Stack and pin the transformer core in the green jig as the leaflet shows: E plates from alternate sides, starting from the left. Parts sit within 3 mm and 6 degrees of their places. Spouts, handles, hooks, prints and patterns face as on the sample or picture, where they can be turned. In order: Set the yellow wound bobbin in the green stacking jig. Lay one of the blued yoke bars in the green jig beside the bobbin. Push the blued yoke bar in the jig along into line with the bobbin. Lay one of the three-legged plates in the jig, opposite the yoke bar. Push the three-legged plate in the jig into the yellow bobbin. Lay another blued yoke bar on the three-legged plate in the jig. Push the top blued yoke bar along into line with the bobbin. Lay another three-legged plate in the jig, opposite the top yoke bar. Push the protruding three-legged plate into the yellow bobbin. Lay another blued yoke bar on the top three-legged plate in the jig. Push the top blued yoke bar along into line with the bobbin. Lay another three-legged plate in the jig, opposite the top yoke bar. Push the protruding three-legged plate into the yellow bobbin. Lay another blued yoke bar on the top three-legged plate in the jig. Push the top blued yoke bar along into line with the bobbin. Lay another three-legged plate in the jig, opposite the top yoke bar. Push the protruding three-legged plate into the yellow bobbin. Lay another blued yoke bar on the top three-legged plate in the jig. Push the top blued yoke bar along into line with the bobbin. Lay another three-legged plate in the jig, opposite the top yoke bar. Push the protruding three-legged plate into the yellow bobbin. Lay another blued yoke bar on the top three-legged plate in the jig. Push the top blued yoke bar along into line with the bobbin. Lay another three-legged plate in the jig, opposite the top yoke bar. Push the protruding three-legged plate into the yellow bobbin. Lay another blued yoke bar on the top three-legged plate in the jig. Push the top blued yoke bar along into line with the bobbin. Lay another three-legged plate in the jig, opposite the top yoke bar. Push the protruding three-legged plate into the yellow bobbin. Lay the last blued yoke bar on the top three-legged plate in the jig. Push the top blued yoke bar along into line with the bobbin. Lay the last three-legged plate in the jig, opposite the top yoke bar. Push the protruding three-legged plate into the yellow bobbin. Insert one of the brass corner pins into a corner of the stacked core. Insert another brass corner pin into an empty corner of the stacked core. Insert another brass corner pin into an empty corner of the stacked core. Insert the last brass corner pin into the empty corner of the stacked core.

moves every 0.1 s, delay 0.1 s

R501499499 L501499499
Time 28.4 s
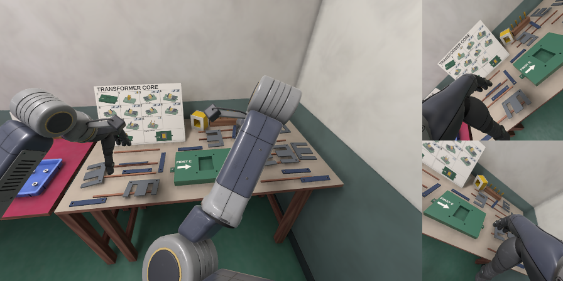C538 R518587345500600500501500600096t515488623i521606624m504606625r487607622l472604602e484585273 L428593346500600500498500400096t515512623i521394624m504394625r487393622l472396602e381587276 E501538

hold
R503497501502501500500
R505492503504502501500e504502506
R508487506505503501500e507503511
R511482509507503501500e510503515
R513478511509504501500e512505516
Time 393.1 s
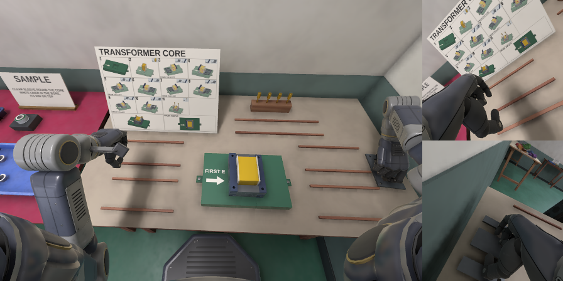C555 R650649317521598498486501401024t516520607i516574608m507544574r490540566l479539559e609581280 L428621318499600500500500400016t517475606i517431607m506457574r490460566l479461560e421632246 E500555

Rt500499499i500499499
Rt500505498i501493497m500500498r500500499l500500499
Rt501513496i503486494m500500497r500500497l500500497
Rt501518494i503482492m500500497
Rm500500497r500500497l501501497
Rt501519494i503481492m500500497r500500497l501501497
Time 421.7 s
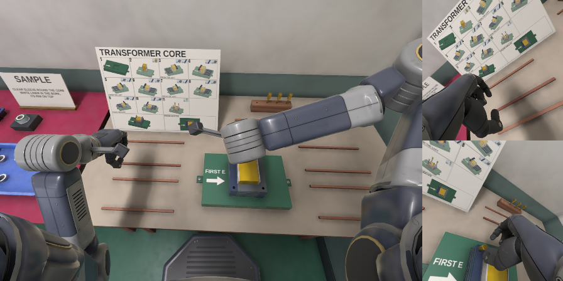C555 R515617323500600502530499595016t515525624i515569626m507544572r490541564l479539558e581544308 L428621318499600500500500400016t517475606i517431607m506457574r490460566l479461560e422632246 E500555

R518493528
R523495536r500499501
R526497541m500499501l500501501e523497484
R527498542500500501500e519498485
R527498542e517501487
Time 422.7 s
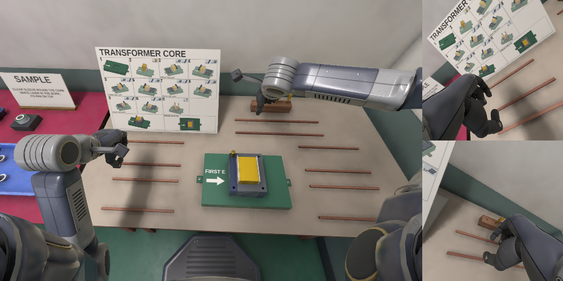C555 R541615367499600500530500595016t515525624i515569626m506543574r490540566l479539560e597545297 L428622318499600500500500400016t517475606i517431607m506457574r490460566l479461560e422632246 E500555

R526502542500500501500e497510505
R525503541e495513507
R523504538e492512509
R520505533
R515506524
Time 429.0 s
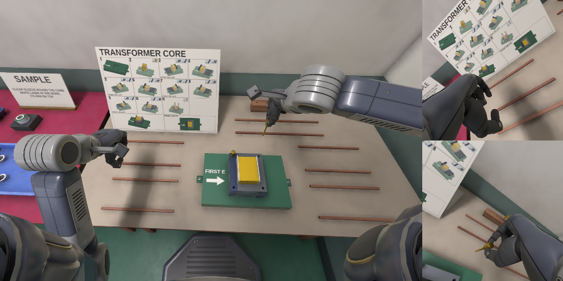C555 R539605334499600500509500600003t515533624i517556626m506545563r490543555l478542551e612550280 L428621318499600500500500400016t517475606i517431607m506457574r490460566l479461560e422632246 E500555

R490502468
R493504477499498500500
R496503488
R498501496
hold
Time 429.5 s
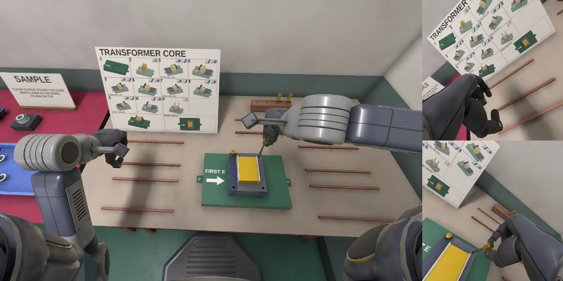C555 R535606322499600499505501600003t515533624i517556626m506545563r490543555l478542551e612551281 L428621318499600500500500400016t517475606i517431607m506457574r490460566l479461560e421632246 E500555

hold
hold
R500502498500499500500
R500504498501499500500
R500505499
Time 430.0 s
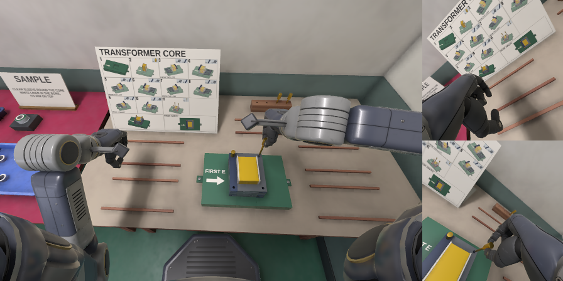C555 R535607321499600499504501600003t515533624i517556626m506545563r490543555l478542551e612551280 L428621318499600500500500400016t517475606i517431607m506457574r490460566l479461560e422632246 E500555

R499505499e498499502
R499505499
R500505499
R500505499
R501505498
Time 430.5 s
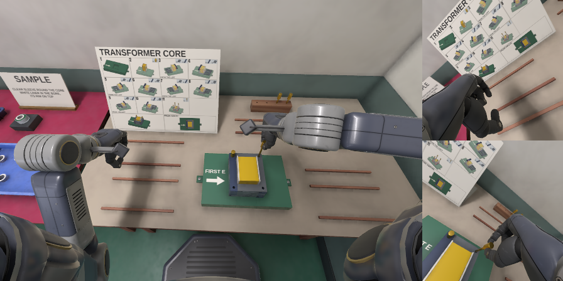C555 R535610321499600500504500600003t515533624i517556626m506545563r490543555l478542551e612552281 L428621318499600500500500400016t517475606i517431607m506457574r490460566l479461560e422632246 E500555

R500505499
R500505499t504515496i502486495
R500505499
R500505499
R500505499
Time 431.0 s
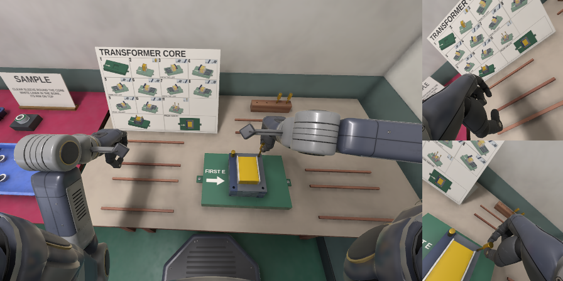C555 R535613321499600500504500600002t517533625i517557626m506545563r490543555l478542551e612554281 L428621318499600500500500400016t517475606i517431607m506457574r490460566l479461560e422632246 E500555

R500505499t501514495
R499505499
R499505499
R500505499
R500505499
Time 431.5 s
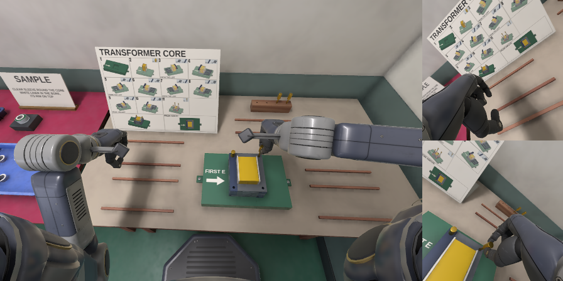C555 R535617321499600500504500600002t517534624i517557626m506545563r490543555l478542551e612556281 L428621318499600500500500400016t517475606i517431607m506457574r490460566l479461560e422632246 E500555

R500505499
R500505499
R500505499
R500505499e499500501
R500505499
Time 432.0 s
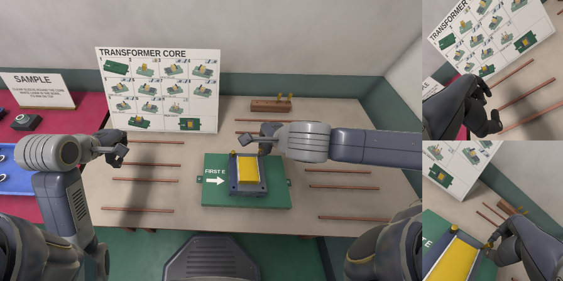C555 R535620321499600500504500600002t517534624i517557626m506545563r490543555l478542551e612558282 L428621318499600500500500400016t517475606i517431607m506457574r490460566l479461560e421632246 E500555

R499504499
R499505499
R500505499
R500505499
R500505499
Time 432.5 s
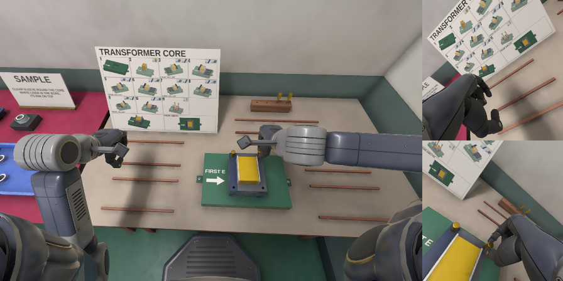C555 R535623321499600500504500600002t517534624i517557626m506545563r490543555l478542551e611560282 L428621318499600500500500400016t517475606i517431607m506457574r490460566l479461560e421632246 E500555

R500505499
R500503499
R500501499
hold
hold
Rt500507498i500492497
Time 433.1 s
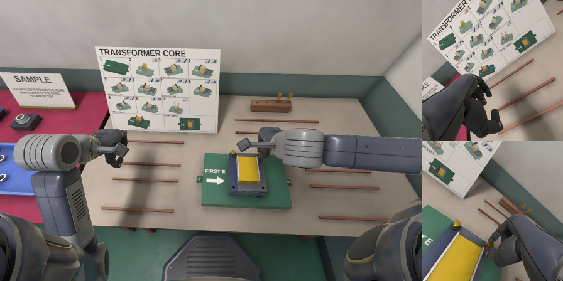C555 R535624321499600500504500600002t517534624i517557626m506545563r490543555l478542551e611561282 L428621318499600500500500400016t517475606i517431607m506457574r490460566l479461560e421632246 E500555

R500499500t500500501i500499500
R500498500t500499500i500502500
R500495499t501498500i501503500
R500491499t500497499i500504499
R499488499t500493499i499509499m500500502r500499502l500499501
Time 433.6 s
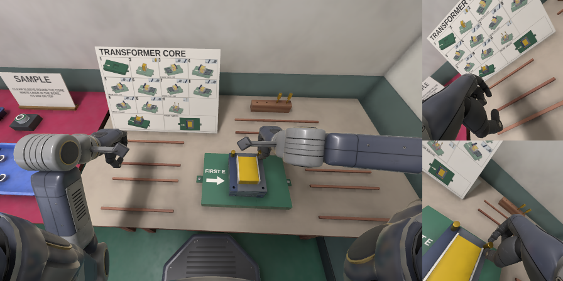C555 R535622321499600500504500600007t517531624i517560626m506545563r490543555l478542551e612560282 L428621318499600500500500400016t517475606i517431607m506457574r490460566l479461560e421632246 E500555

R500487499t499493500i499509500m500499505r500498506l501498505e499489500
R500487499t499497500i499506500m500499504r500499504l500499504
R500491499i499502500m500499507r500497504l501498504
Rm500500503r500498504l500499504
Rt499500500m500500502l501499504
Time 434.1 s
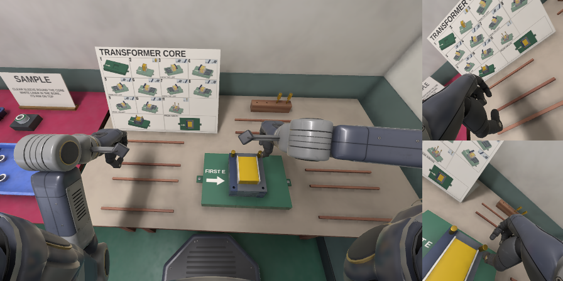C555 R535617321499600500504500600016t516525624i515569626m506543570r490539562l479539557e612556281 L428621318499600500500500400016t517475606i517431607m506457574r490460566l479461560e421632246 E500555

Rm500500502
R500499501r500500502
R504496510500499500500m500500502
R510493521500498500500m500500502r500501501
R516493533500497500500r500501501e507494488
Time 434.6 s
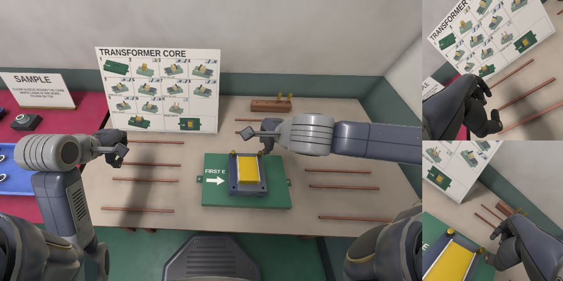C555 R537616326499600500502500600016t515525624i515569626m506543573r490539565l479539559e613555279 L428621318499600500500500400016t517475606i517431607m506457574r490460566l479461560e422632246 E500555

R519495542501495500500m500501502e505494490
R522497547501495500500m500501501
R523498548501495500500
R523499548501495501500e499503502
R522500548501495501500e496504508
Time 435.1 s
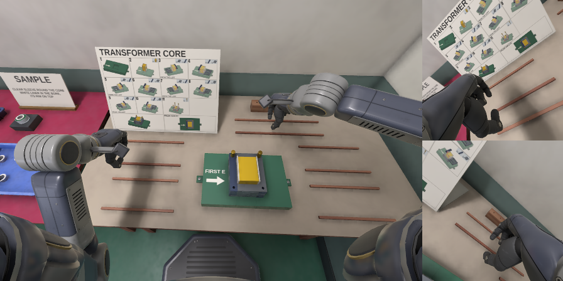C555 R548615351499600500493500600016t515525624i515569626m506544574r490540566l479539559e614554277 L428621318499600500500500400016t517475606i517431607m506457574r490460566l479461560e421632246 E500555

R522500548501495500500e493506513 Le500500500
R522502548500495500500e490508517
R522503549501495500500e489511518
R521503548501495500500e486513522
R520504543501495500500e484514522
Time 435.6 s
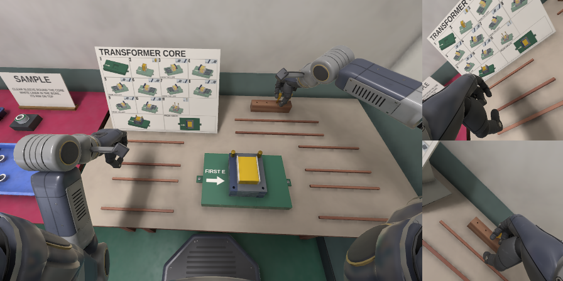C555 R561616378498600500484500599016t515525624i515569626m506544574r490540566l479539559e608559286 L428621318499600500500500400016t517475606i517431607m506457574r490460566l479461560e422632246 E500555

R518505538501496500500e483515521
R514507530501497500500e484513518
R509508520501497499500e487509514
R505504510
hold
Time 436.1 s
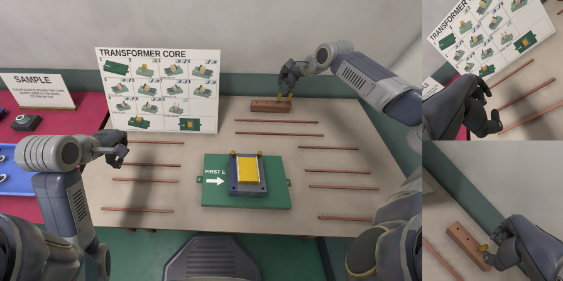C555 R567620393498600500478499598016t515525624i515569626m506544574r490540566l479539559e602565294 L428622317499600500500500400016t517475606i517431607m506457574r490460566l479461560e422632245 E500555

hold
hold
R499508499499500501500
R499516500
R499517500
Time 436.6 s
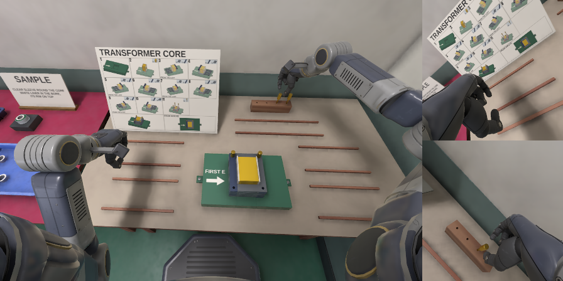C555 R567623393497600499478500598016t515525624i515569626m506544574r490540566l479539559e601567294 L428622318499600500500500400016t517475606i517431607m506457574r490460566l479461560e422632246 E500555

R500514499
R500508498
hold
R499499499
hold
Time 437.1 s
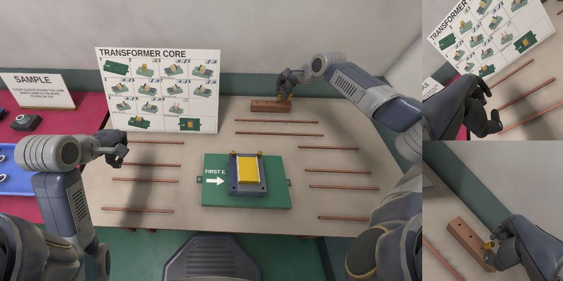C555 R567628393497600500478500598016t515525624i515569626m506544574r490540566l479539559e601569294 L428622318499600500500500400016t517475606i517431607m506457574r490460566l479461560e422632246 E500555

hold
hold
Rt500504500i500494500
hold
Rt500504500i500494499
Rt500504500i500494499
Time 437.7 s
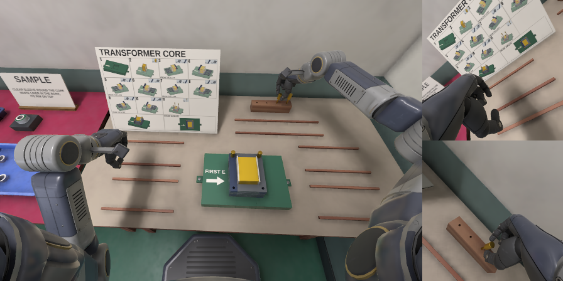C555 R567627393497600500478500598010t515529624i515563626m506544574r490540566l479539559e601569294 L428622318499600500500500400016t517475606i517431607m506457574r490460566l479461560e422632246 E500555

Ri500495500
Rt500503500
Rt500504500
Rt500504500i500501500
Rt500501500i500497499
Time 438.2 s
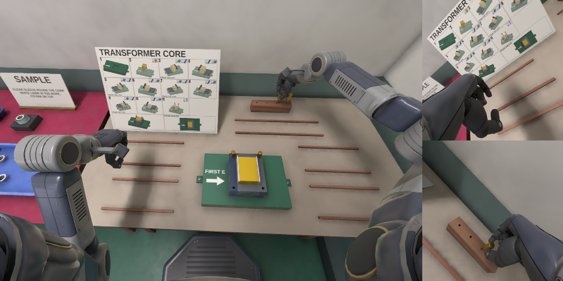C555 R567627393497600500478500598004t515533624i516560626m506544574r490540566l479539559e601569294 L428622318499600500500500400016t517475606i517431607m506457574r490460566l479461560e422632246 E500555

Rt500505498i501491497m500500499r500500499
Rt501510497i502486496m500500497r500500497l500500498
Rt501513496i502485495l501500497
Rt501513496m500500497r500500497
Rt501514496m500500497r500500497l501501497
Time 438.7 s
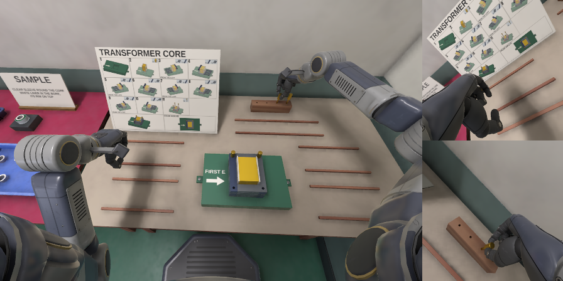C555 R567627393497600500478500598002t515534624i516557625m506544571r490540563l479539557e601569294 L428622318499600500500500400016t517475606i517431607m506457574r490460566l479461560e422632246 E500555

Rm500500497r500500497
Rm500500497r500500497l500500498
R500498499m500500497r500500497l500500498
R500496499
R500494499m500500497r500501498l500501498
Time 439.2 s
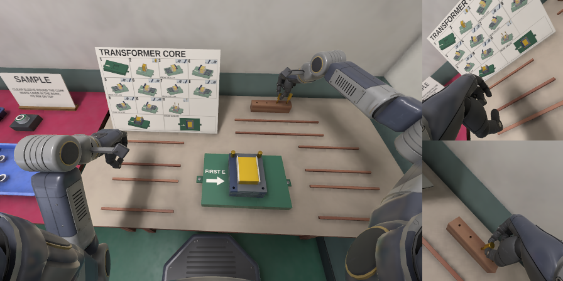C555 R567627393497600499478500598002t515534624i516557625m507544567r491540559l479539553e601569294 L428622317499600500500500400016t517475606i517431607m506457574r490460566l479461560e422632245 E500555

R500491498
R500488498t502513495m500500497r499501499l500501499
R500485499
R499484499m500501498r499501499l500501499e499488504
R499483499e500488501
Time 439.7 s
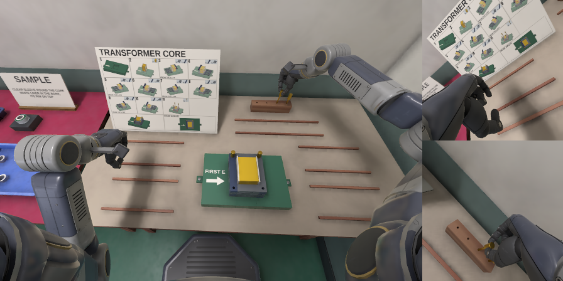C555 R567621393497600500478500598002t515534624i516557625m507545563r490541557l479541551e601565294 L428621318499600500500500400016t517475606i517431607m506457574r490460566l479461560e422632246 E500555

R499484499
R500485499499500500500r500502499
R500489499
R499494499
hold
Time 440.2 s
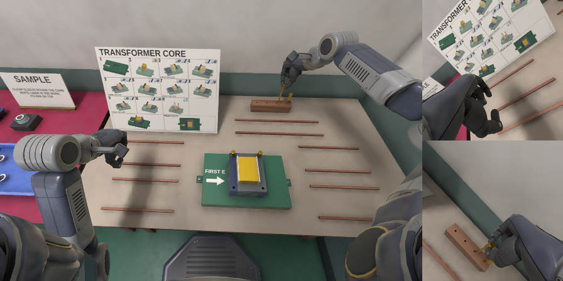C555 R567615393498600499478501598003t515534624i516557625m507545563r490543556l478541551e601562294 L428621318499600500500500400016t517475606i517431607m506457574r490460566l479461560e422632246 E500555

hold
hold
R499488497
R497477493501498500500
R488476478501492500500
R479482462501486500500e517494480
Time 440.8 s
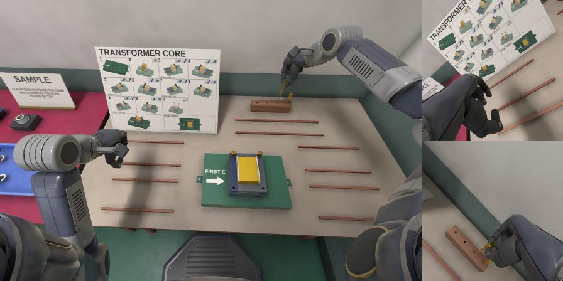C555 R566609391498600499475500597002t515534624i516557625m507545563r490543556l478541551e604560292 L428621317499600500500500400016t517475606i517431607m506457574r490460566l479461560e422632246 E500555

R475487454500483500500e518496478
R474490452500482500500e516498478
R473492452501482500500e514502480
R472493452501482500500e511502482
R472493452500482500500e510502483
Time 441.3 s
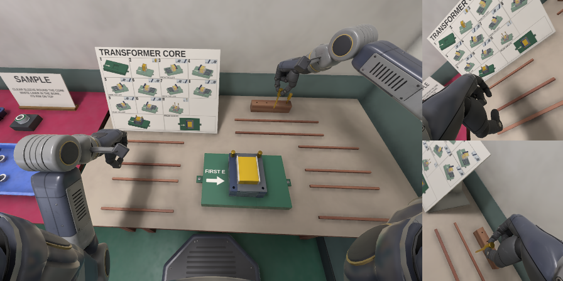C555 R552603367498600501446498584002t515534624i516557625m507545563r490543556l478541551e613559280 L428622318499600500500500400016t517475606i517431607m506457574r490460566l479461560e422632246 E500555

R473493451500481500500e509504485
R473493451500481500500e507504487
R473494451500482500500e505503490
R472495451500482501500e504504491
R472495452500481501500e503505494
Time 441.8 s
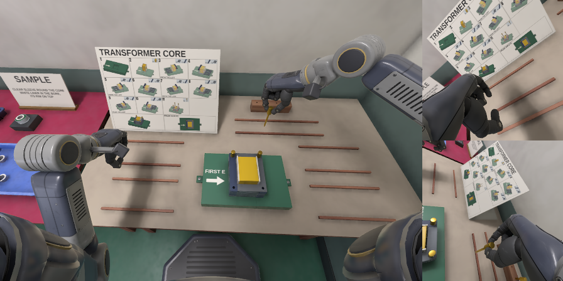C555 R538600341499600501421498561002t515534624i516557625m507545563r490543556l478541551e616560272 L428621318499600500500500400016t517475606i517431607m506457574r490460566l479461560e422632246 E500555

R473495452500481501500e501505497
R473496452500482500500e500503500
R473496452501482500500e498503503
R472497451500482501500e497503506
R473498452500482501500e496503509
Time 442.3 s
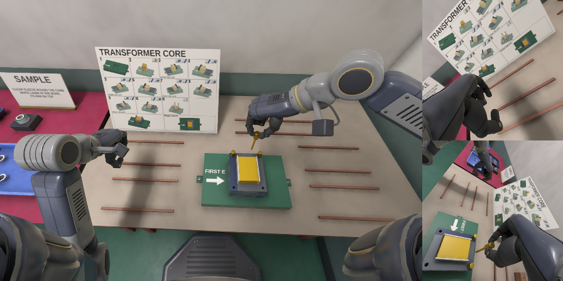C555 R523598315497600502405497531002t515534624i516557625m507545563r490543556l478541551e616562272 L428622318499600500500500400016t517475606i517431607m506457574r490460566l479461560e422632246 E500555

R474499454500482501500e494502513
R478506462500485501500e493505513
R484513471500489500500e496508510
R492519484e498509504
R497520495e501511499
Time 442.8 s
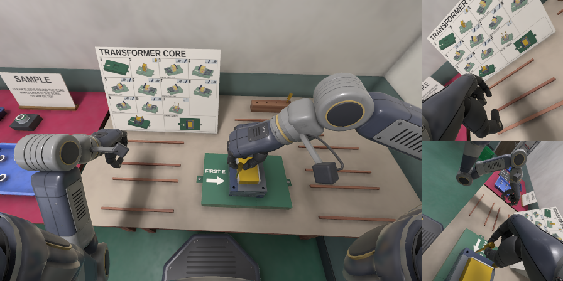C555 R512601295496600502400496504002t515534624i516557625m507545563r490543556l478541551e614564278 L428621318499600500500500400016t517475606i517431607m506457574r490460566l479461560e421632246 E500555

R500513499e501508498
Re502502498
R500500499500500500500
hold
hold
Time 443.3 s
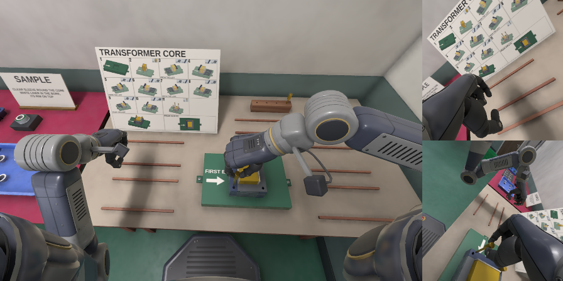C555 R511606295496600501400496504002t515534624i516557625m507545563r490543556l478541551e614566277 L428622318499600500500500400016t517475606i517431607m506457574r490460566l479461560e422632246 E500555

R500502500499499500500
R501504500498499499500
R501505499
R500505499
R500505499
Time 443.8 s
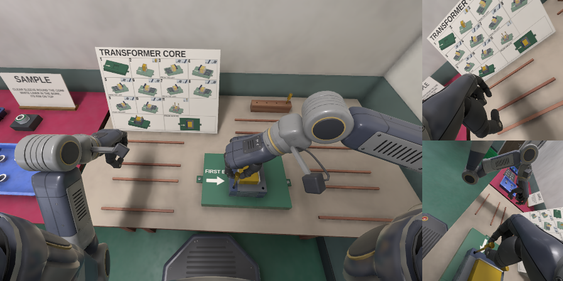C555 R512608295497600499400497504002t515534624i516557625m507545563r490543556l478541551e614567277 L428622318499600500500500400016t517475606i517431607m506457574r490460566l479461560e422632246 E500555

R500505499
R500505499
R500505499
R500505499
R500505499
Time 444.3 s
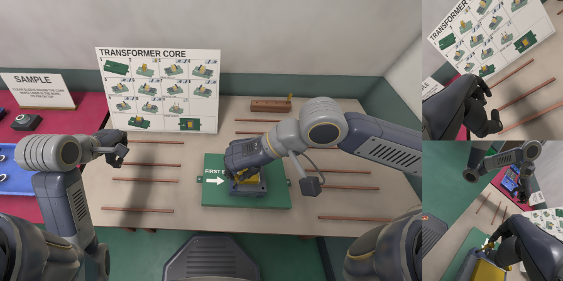C555 R512611295497600499400497503002t515534624i516557625m507545563r490543556l478541551e614569277 L428622318499600500500500400016t517475606i517431607m506457574r490460566l479461560e422632246 E500555

R499505499
R500505499
R500505499
R500505499
R500505499
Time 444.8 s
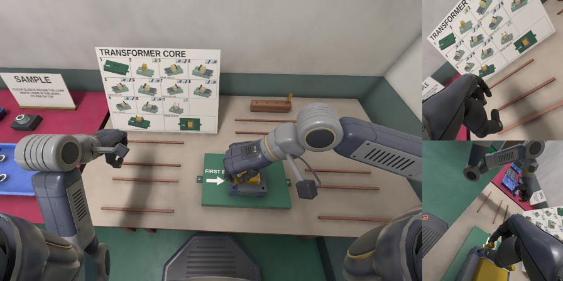C555 R512614295497600499400497504002t515534624i516557625m507545563r490543556l478541551e614571276 L428622318499600500500500400016t517475606i517431607m506457574r490460566l479461560e422632246 E500555

R500505499
R500505499
R500505499
R500505500e499499501
R500505500
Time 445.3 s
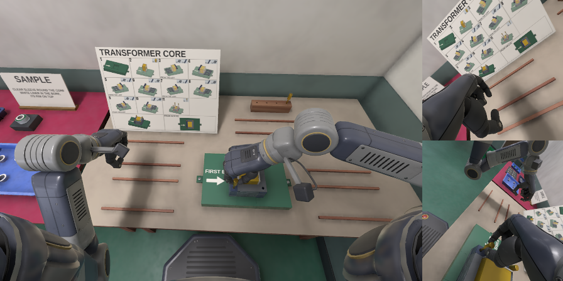C555 R512617295497600499400497504002t515534624i516557625m507545563r490543556l478541551e614572276 L428622318499600500500500400016t517475606i517431607m506457574r490460566l479461560e422632246 E500555

R500505499
R500505498
R500505499
R499505499
R499505499
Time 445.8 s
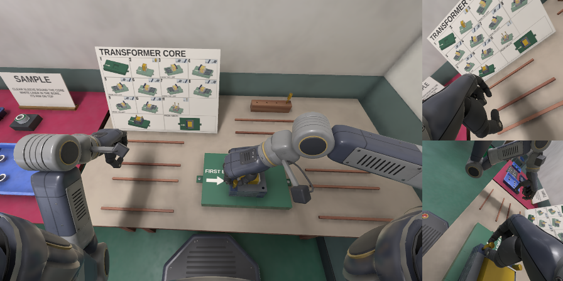C555 R512620295497600499400497504002t515534624i516557625m507545563r490543556l478541551e614573275 L428621318499600500500500400016t517475606i517431607m506457574r490460566l479461560e421632246 E500555

R500505499
R500505499
R500505499
R500505499
R500504499
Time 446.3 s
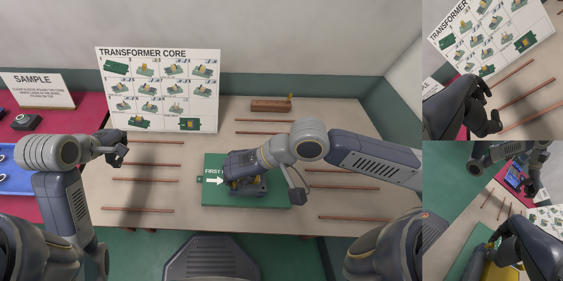C555 R512623295497600499400497503002t515534624i516557625m507545563r490543556l478541551e614575275 L428621318499600500500500400016t517475606i517431607m506457574r490460566l479461560e421632246 E500555

hold
hold
Rt502510497i502489496
R500499499t501503499i501496499
R500497499t500499500i500501500
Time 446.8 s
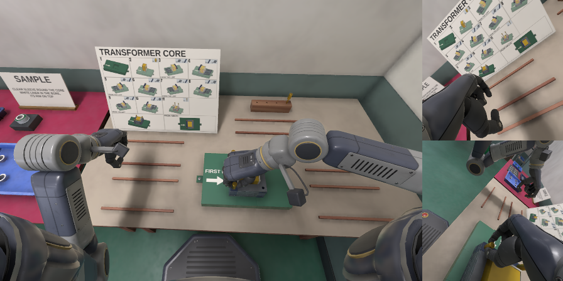C555 R512624295497600499400497504003t516533624i516558625m507545563r490543556l478541551e614575275 L428621318499600500500500400016t517475606i517431607m506457574r490460566l479461560e421632246 E500555

R500495499t500498500i500502500
R500492499t499497500i499503500
R499488499t500496500i499504500
R500487499t500494500i499508500m500499505r500498504l500500503
R500487499t500496500m500499504r500499503l500499503
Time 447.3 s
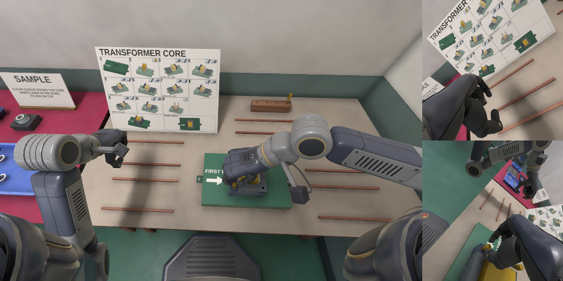C555 R512619295497600499400497503011t515528624i515563626m507545564r490543557l478541551e614573275 L428621318499600500500500400016t517475606i517431607m506457574r490460566l479461560e421632246 E500555

R500492499i500505500m500499507r500498506l501498506
Rm500500504r500499504l500499503
Rm499501504r500500504l500500503
Rm500500502r500500502l500500502
R501499501m500500502r500500502e499496501
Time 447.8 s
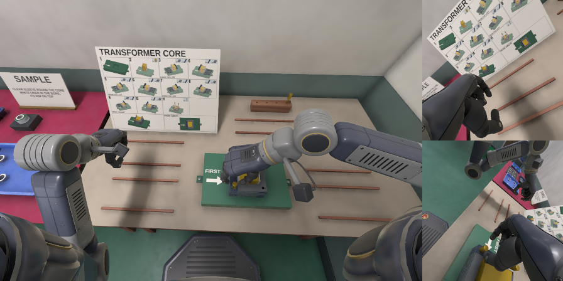C555 R512617295497600499400497503016t515526624i515569626m506544571r490541563l478540557e614572276 L428621318499600500500500400016t517475606i517431607m506457574r490460566l479461560e421632246 E500555

R506496508500502500500m500500502r500500502l501500502e502494497
R512494517500505500500m500500502r500500502
R519494527500507500500l501500501
R525495536500508500500m500500501r500499501
R528497540500509500500m500500501e504499490
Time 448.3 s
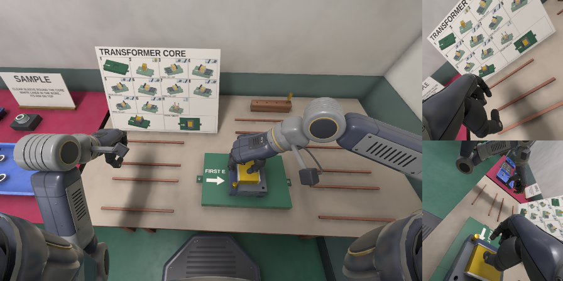C555 R520615307497600499401497513016t515526624i515569626m507544573r490541566l479540559e616571271 L428621318499600500500500400016t517475606i517431607m506457574r490460566l479461560e421632246 E500555

R528498541500510499500
R528499541500510499500
R528499541500510500500
R529499541500510500500e499497503
R528499541501510499500
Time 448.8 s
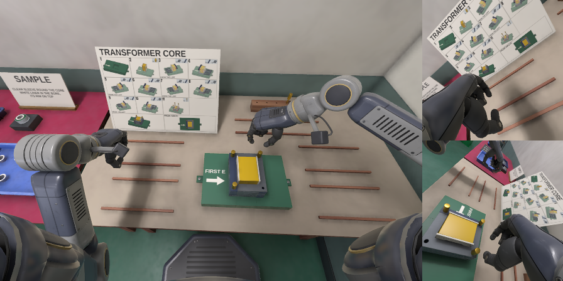C555 R535615329497600499405497531016t515526624i515569626m507544574r490540566l479540559e617571270 L428621318499600500500500400016t517475606i517431607m506457574r490460566l479461560e421632246 E500555

R528500542501510499500
R528500542500510500500
R528500541500510500500e495497512
R528501541501510499500e494495514
R528501541501510499500e492498516
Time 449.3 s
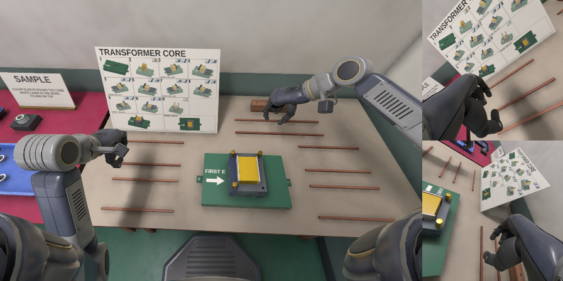C555 R551615353497600500413498549016t515526624i515569626m507544574r490540566l479540559e614570275 L428621318499600500500500400016t517475606i517431607m506457574r490460566l479461560e421632246 E500555

R528501541501510500500e490499519
R528501541501510500500e489497520
R528502541501510499500
R528502541500510499500
R528503540500509500500
